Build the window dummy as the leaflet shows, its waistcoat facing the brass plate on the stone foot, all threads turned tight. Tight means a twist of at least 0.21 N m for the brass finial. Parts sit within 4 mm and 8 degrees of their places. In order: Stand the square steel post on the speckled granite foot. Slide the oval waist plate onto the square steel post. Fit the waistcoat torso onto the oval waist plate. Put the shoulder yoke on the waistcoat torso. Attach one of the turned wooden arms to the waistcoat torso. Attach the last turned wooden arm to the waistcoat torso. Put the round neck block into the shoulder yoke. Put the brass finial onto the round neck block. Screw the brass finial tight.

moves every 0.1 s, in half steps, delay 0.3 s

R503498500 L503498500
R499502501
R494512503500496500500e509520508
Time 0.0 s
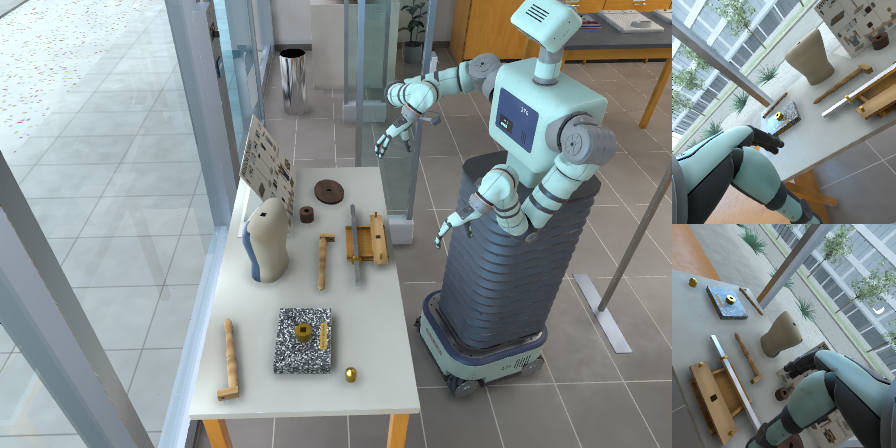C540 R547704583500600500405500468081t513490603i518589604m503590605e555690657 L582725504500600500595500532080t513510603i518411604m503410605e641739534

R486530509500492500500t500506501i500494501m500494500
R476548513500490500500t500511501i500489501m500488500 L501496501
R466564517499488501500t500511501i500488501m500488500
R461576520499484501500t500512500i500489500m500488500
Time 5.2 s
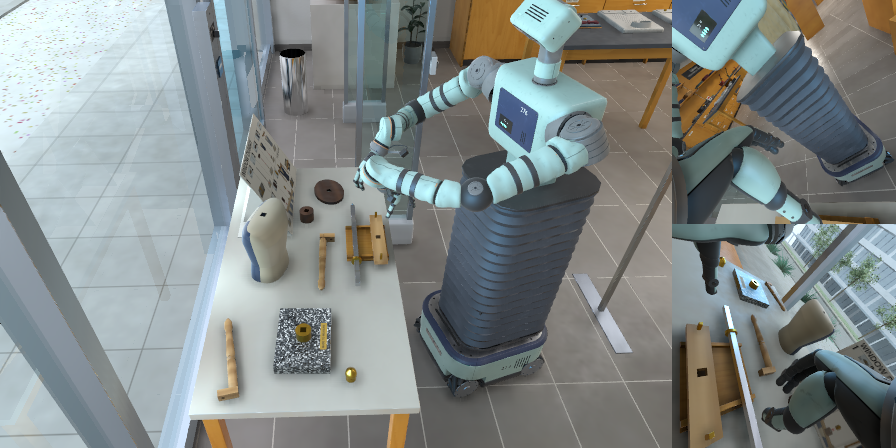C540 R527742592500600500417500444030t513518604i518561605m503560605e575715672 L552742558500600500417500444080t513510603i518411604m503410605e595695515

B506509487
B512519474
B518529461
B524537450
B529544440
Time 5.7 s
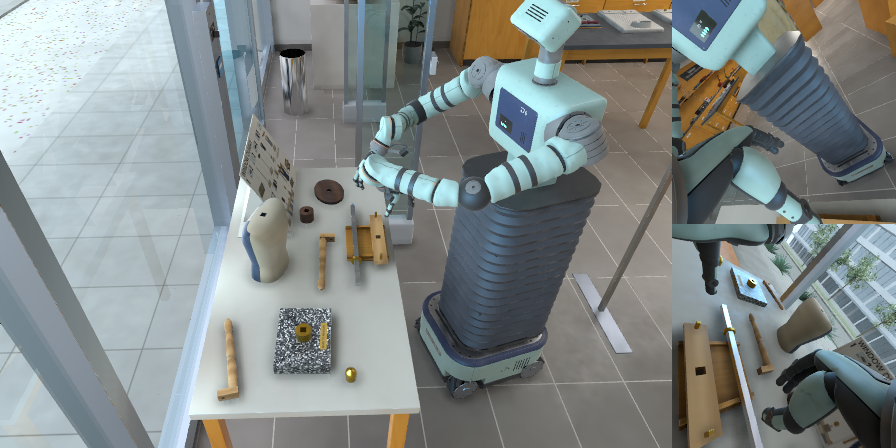C540 R527741594500600500416500446030t513518604i518561605m503560605e576715671 L551742559500600499416500446080t513510603i518411604m503410605e594695515

B532548433
B534551428
B536552427
B536552428
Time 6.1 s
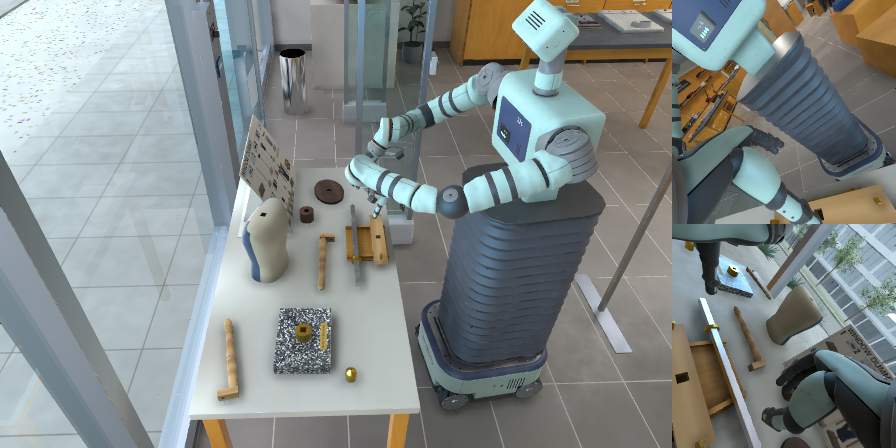C540 R523741594500600500408500461030t513518604i518561605m503560605e583715664 L541742555500600500408500460080t513510603i518411604m503410605e578695507

B533549431
B529545438
B526539446
B520531457
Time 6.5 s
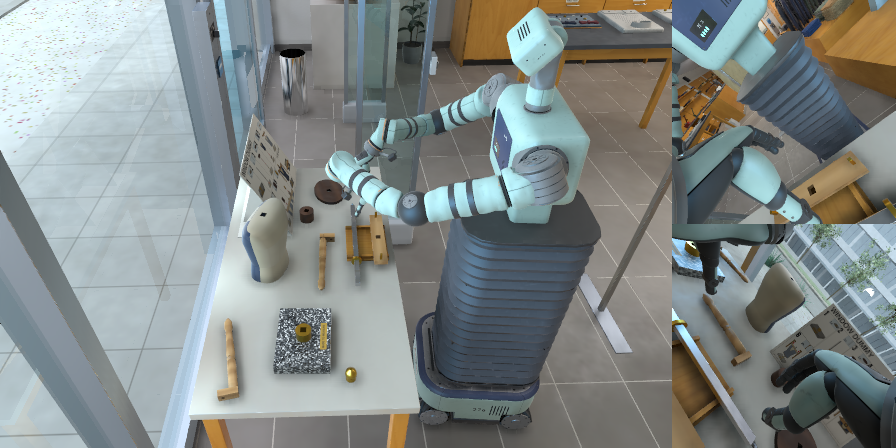C540 R519742597500600500402500482030t513518604i518561605m503560605e593715652 L528742555500600500402500482080t513510603i518411604m503410605e553695500

B514522470
B508512483
hold
hold
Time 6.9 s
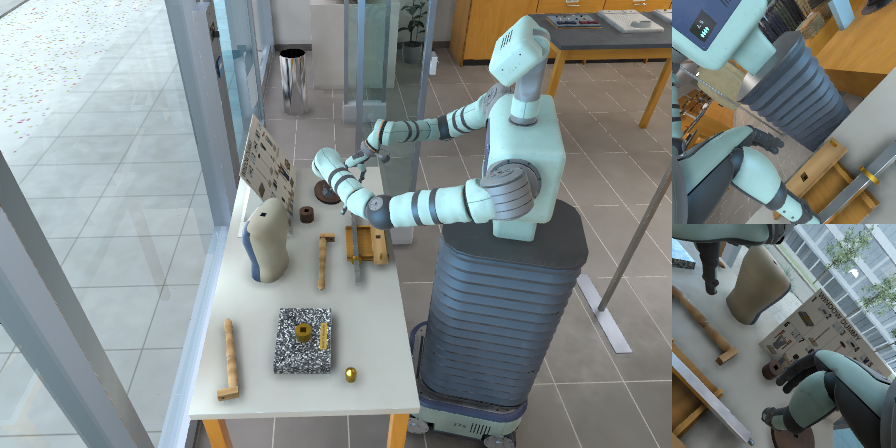C540 R516742599500600500400500497030t513518604i518561605m503560605e599715642 L518742557501600500400501497080t513510603i518411604m503410605e534695498

hold
hold
hold
hold
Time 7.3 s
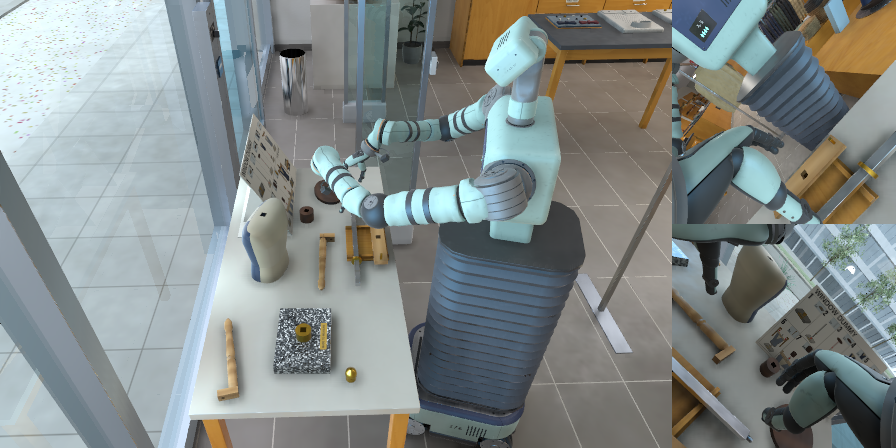C540 R516741600500600500400500499030t513518604i518561605m503560605e600715640 L518742558500600500400500499080t513510603i518411604m503410605e530695498

R500506497e497506503 L501506496e499506501
R503522500e496520504 L504522499e493520499
R503538500e493534507 L503536500e487536496
R501548499e492542509 L501546499e486544497
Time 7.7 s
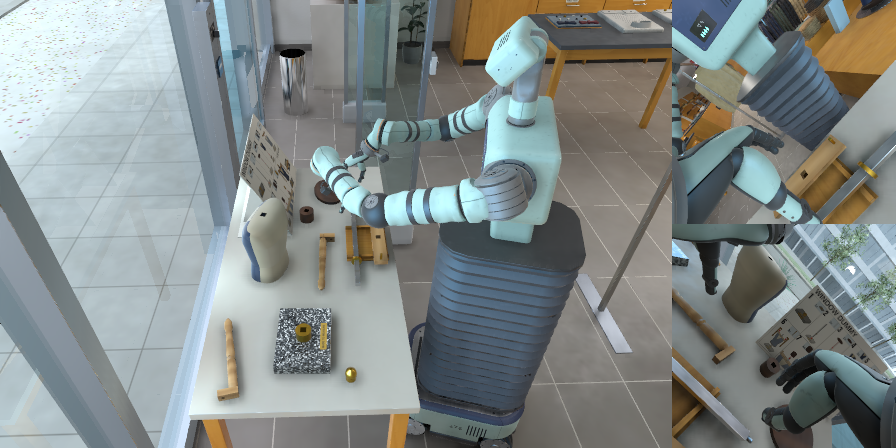C540 R516742600500600500400500499030t513518604i518561605m503560605e600715640 L517742558500600500400500499080t513510603i518411604m503410605e530695498

R500548497e493544507 L500548497500500497500e486546497
R500542497500500500500e493542507 L500542497e484544496
R503538497e492540509 L503538497e483544495
R504532499e490540510 L503536497e482542493
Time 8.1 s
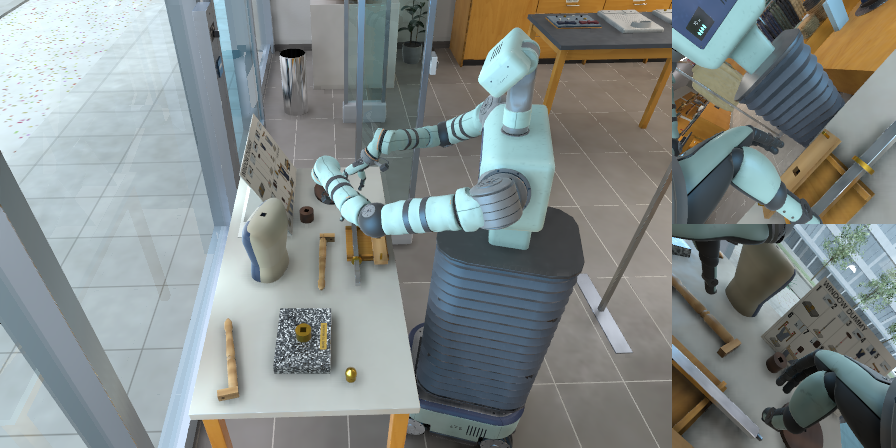C540 R516752600500600500400500499030t513518604i518561605m503560605e599721641 L518752558501600500400501499080t513510603i518411604m503410605e528702497

R501532499e489540509 L501534499e480542492
R501530499e487540510 L501532499e477540492
R501520499e485534513 L503520497501500501500e474532489
Re487514510 Le483512492
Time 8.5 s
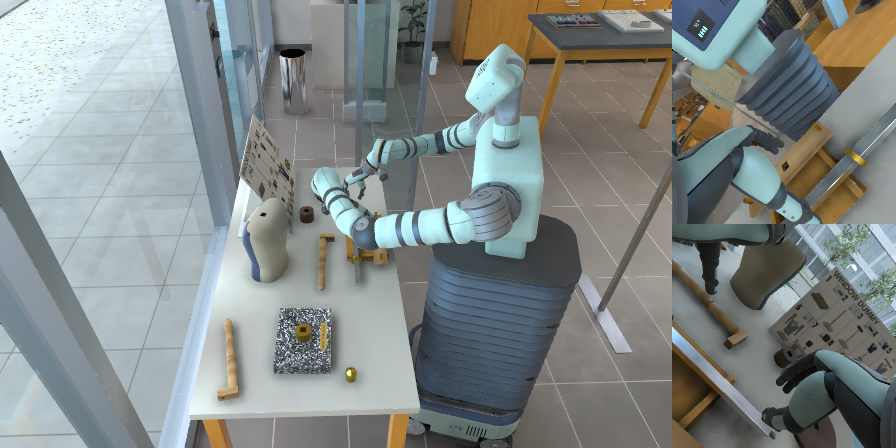C540 R516761600500600500400500499030t513518604i518561605m503560605e598730644 L518761558501600500400501499080t513510603i518411604m503410605e525712496

hold
L503494497
hold
R501498499
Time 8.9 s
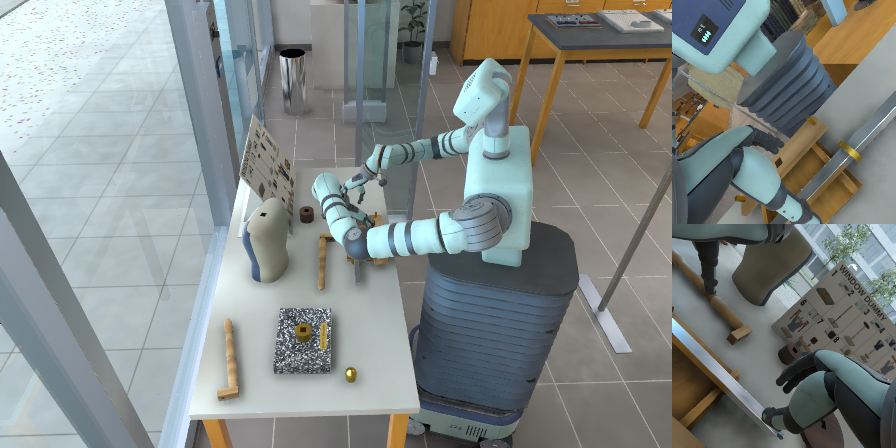C540 R515765600500600500400500499030t513518604i518561605m503560605e596737646 L517765558500600500400500499080t513510603i518411604m503410605e520719493

R499500499
R500504497 L501506496499500501500
R501512493 L501514493t500498501i500502501m500502500
R501522490501498501500 L503522489500498500500t500493501i500507501m500508500
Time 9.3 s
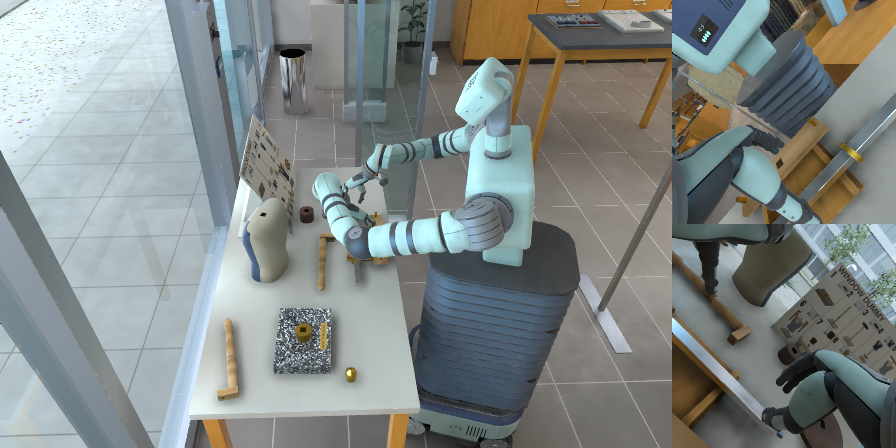C540 R516765600500600500400500499030t513518604i518561605m503560605e596737646 L518765558501600500400501499080t513510603i518411604m503410605e520718493

R501534490 L504528487t500489501i500511501m500512500
R500542489 L503526489t500488500i500512500m500512500
R500544492500498500500 L501518493t500488500i500511500m500512500
R501536496 L501508496t500488500i500511500m500512500
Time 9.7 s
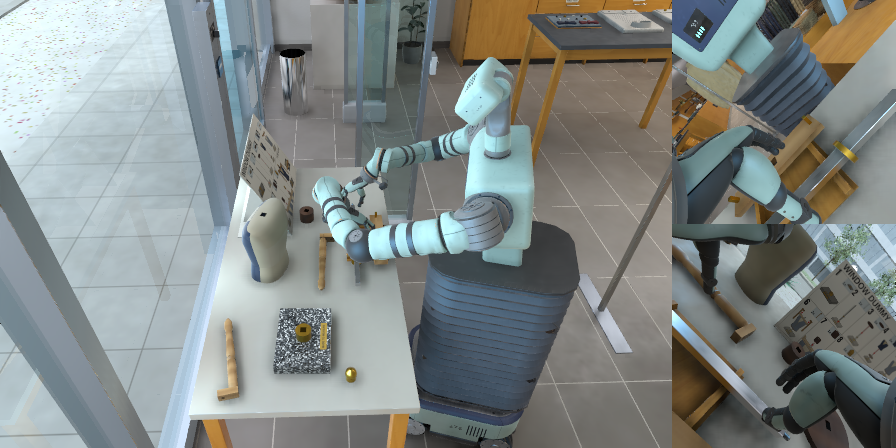C540 R516769599500600500400500498030t513518604i518561605m503560605e596738645 L518769556500600500400500498078t513506604i518416605m503415605e520720492

R503528497 Lt500487500i500512500m500512500
R501518499 Lt500488500i500511500m500512500
R500508497 L503498497t500496500i500502500m500501500
R501502499 Lt500501500i500501500m500501500
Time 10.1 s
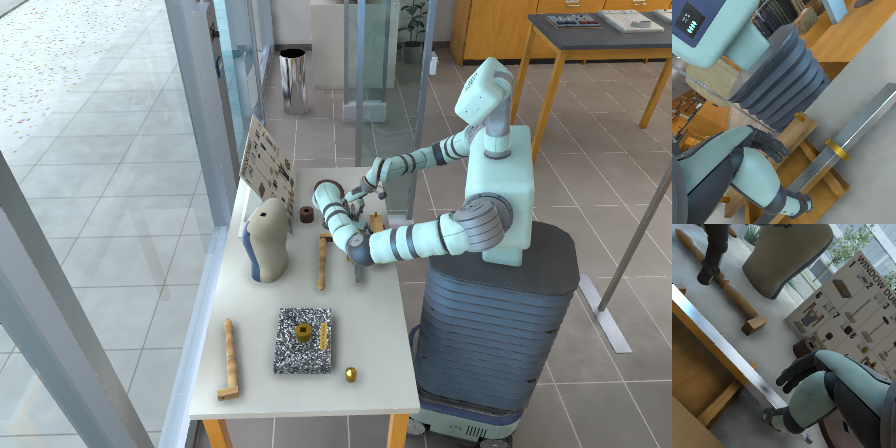C540 R516779598500600500400500497030t513518604i518561605m503560605e599743642 L518773555500600500400500498046t513490605i518432605m504432605e522723491

Lt500498500i500503500m500502500
Lt500496499i500505499
Lt500499500i500502500m500502500
Lt500498500i500502500m500501500
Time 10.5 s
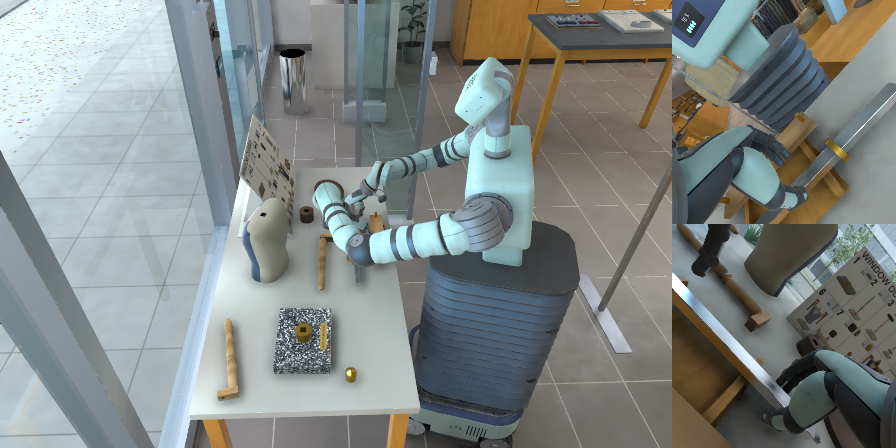C540 R516780598500600500400500497030t513518604i518561605m503560605e599743642 L518773555500600500400500498038t513486605i518436605m504435605e522723491

Lt500493499i500505499m500503499
L501498499t500499500i500501500m500501500
L501502499i500499500
L501510499
L501518499
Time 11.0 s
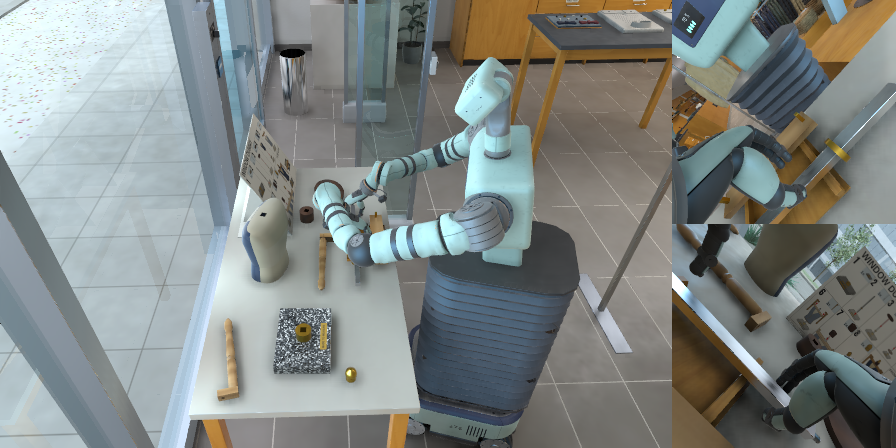C540 R516780598500600500400500497030t513518604i518561605m503560605e599743642 L518773555500600500400500498030t513482604i518440605m504439605e522723491

L503524497
L501524496
L501518499
L501510499
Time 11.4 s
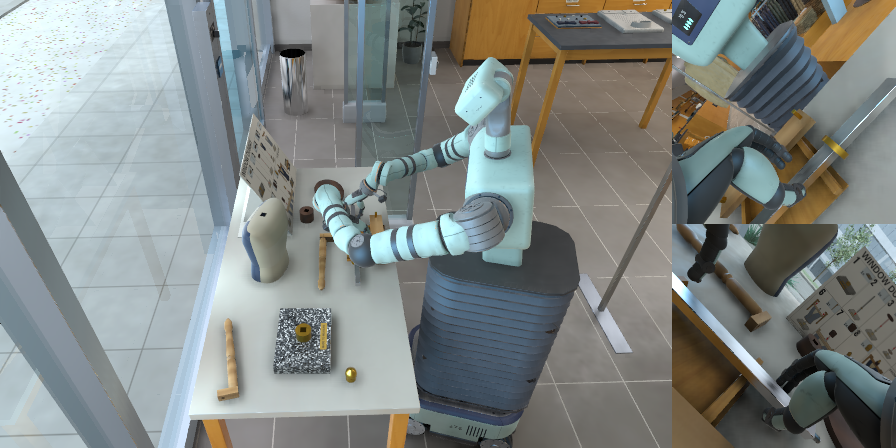C540 R516780598500600500400500497030t513518604i518561605m503560605e599743642 L518776555500600500400500498030t513482604i518440605m504439605e522724492

hold
hold
Rt500502500i500497500m500498500 L501498499t500498500i500502500m500502500
Rt500505500i500495500m500495500 Lt500496500i500504500m500505500
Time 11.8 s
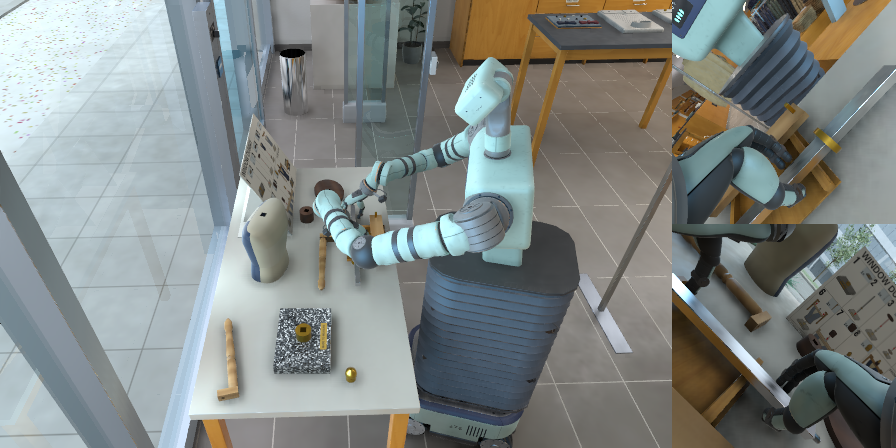C540 R516780598500600500400500497030t513518604i518561605m503560605e599743642 L518780555500600500400500498030t513482604i518440605m504439605e524726493

Ri500495500 Li500504500
Rt500504500i500494500m500495500 Lt500496500i500504500m500505500
Rt500504500i500494500m500495500 Lt500496500i500504500m500505500
Ri500494500m500495500 Lt500496500i500504500m500505500
Rt500503500i500494500m500495500 Lt500499500i500504500m500505500
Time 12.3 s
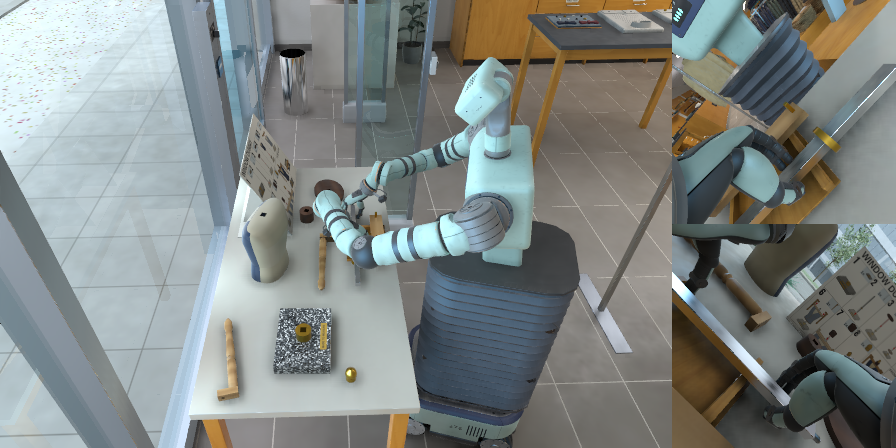C540 R516780598500600500400500497023t513521604i518557605m504557605e599743642 L518780555500600500400500498024t513479604i518443605m504443605e524727493

Rt500504500i500494500m500495500 Lt500502500i500505500m500505500
Rt500499500i500499499m500495500 Li500505500m500505500
Rt500505498i500496498m500499499 Li500505500m500500499
Rt501512497i499493497m500498499 Li500505500
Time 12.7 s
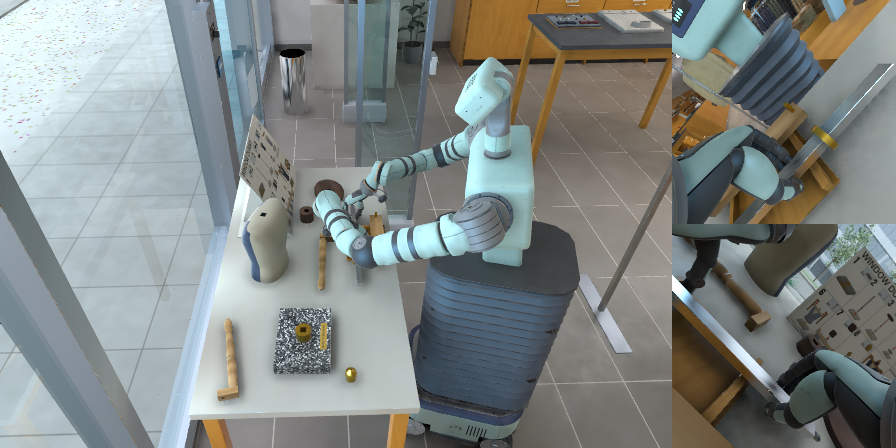C540 R516780598500600500400500497014t513524604i518551606m504551605e599743642 L518780555500600500400500498016t513476604i518447605m504449605e524727493

Rt502519494i499489496m500497498 Li500505500m500498500
Rt501517495m500496498 Lt500495499i500502499m500502500
Ri500488496m500495498 Lt501489497i500505497m500504499
Rt501516495 Lt501482496i499508496m500506498
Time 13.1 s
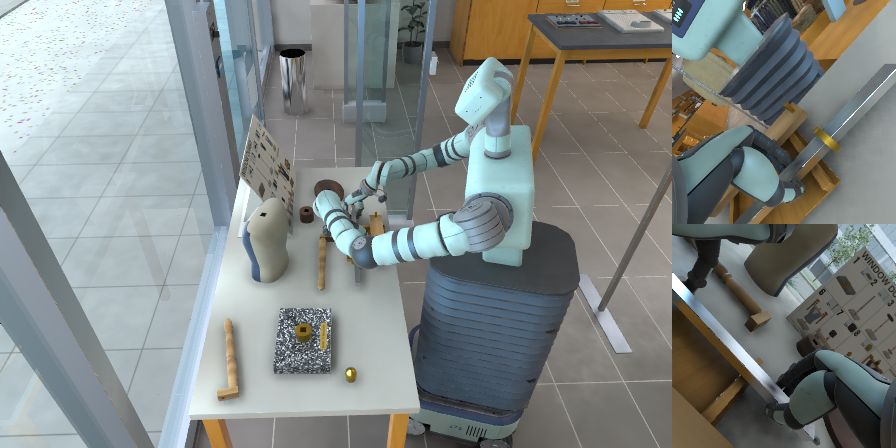C540 R516780598500600500400500497013t513524604i518549605m503549605e599743642 L518780555500600500400500498015t513479604i518452606m504451605e524727493

Lt501483495i499510496m500505498
Lm500505498
Li499511496
Lt501485496
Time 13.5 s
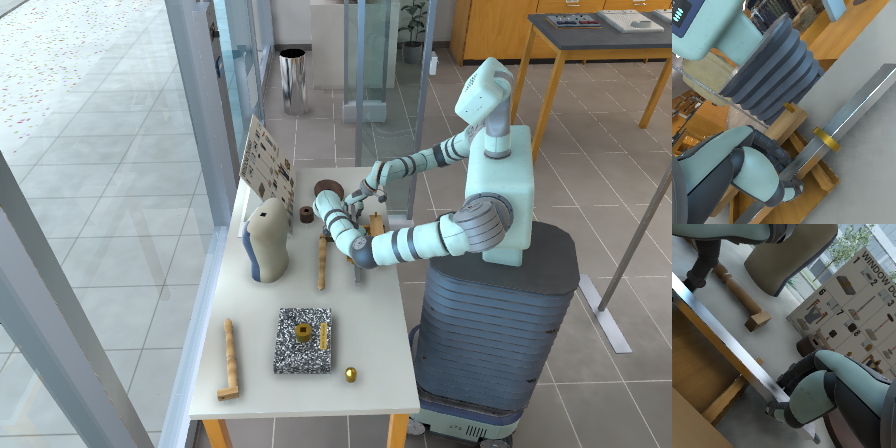C540 R516780598500600500400500497011t513525604i519548606m503549605e599743642 L518780555500600500400500498012t513477604i518453605m504452605e524727493

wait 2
R500488497 L503488497
R500478497 L503478497
R497460494501498501500 L499462496503498503500
R491442492504496504500 L496450493504496504500
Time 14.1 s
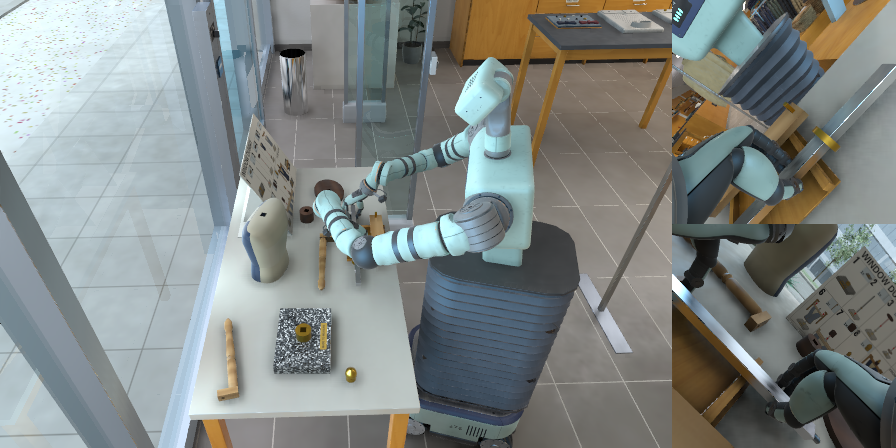C540 R516780598500600500400500497011t513525604i519548606m503549605e599743642 L518780555500600500400500498011t513476604i517453605m503452605e524727493

R481428487510494507500 L489442489510492507500
R472418481514490511500 L484440485514488511500
R462412474520486514500 L480440480519486515500
R456408468523484517500 L476440476523484517500
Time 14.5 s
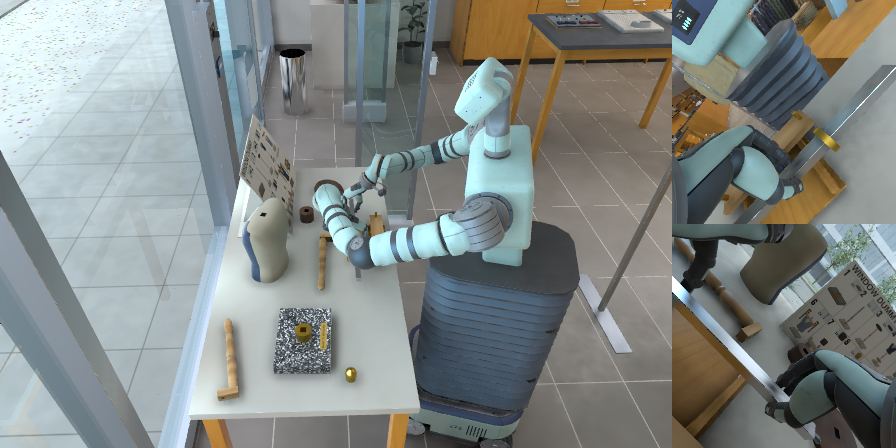C540 R514771597498600503400498495011t513525604i519548606m503549605e596741643 L517772555498600502400498496011t513476604i517453605m503452605e522724490

R454408464523482517500 L474444475523484517500
R456410462524482518500 L476448476523484517500
R459412459523482520500 L474448478524482518500
R460412458523482520500 L474450478524482518500
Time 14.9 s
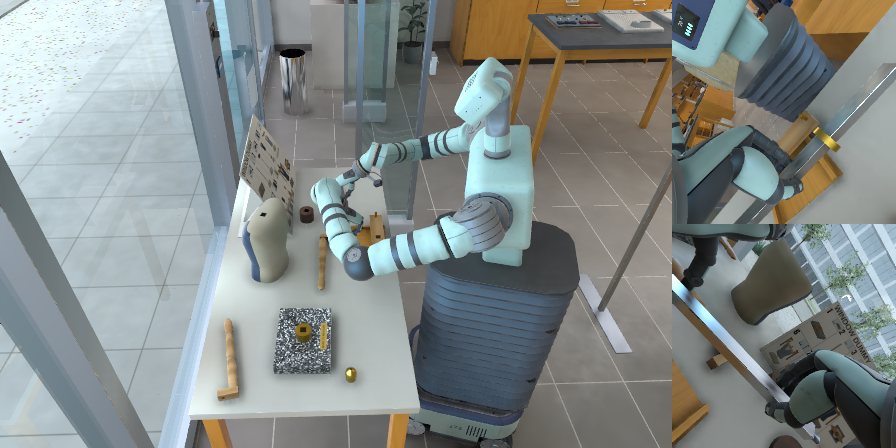C540 R504752592486598517402489484011t513525604i519548606m503549605e583735641 L511760551485598516402488483011t513476604i517453605m503452605e519721477

R461414457524482518500 L473452476524482518500
R463416452526482520500 L473454476526482520500e518520459
R466420449524482521500 L474458478526482520500
R467422448524480521500 L473460476524482518500
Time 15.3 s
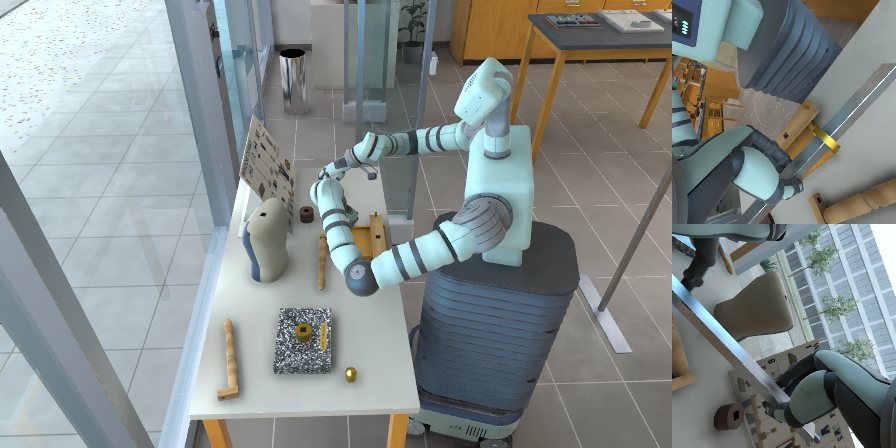C540 R494733584470590531407480468011t513525604i519548606m503549605e569726636 L505749547469590530408479468011t513476604i517453605m503452605e520721464

R470426448526480520500t502517494 L473462479526482520500
R471430447524482518500 L473464479524482521500
R474436444523480520500 L473466479524482521500
R477440444524480521500 L473468479526482520500
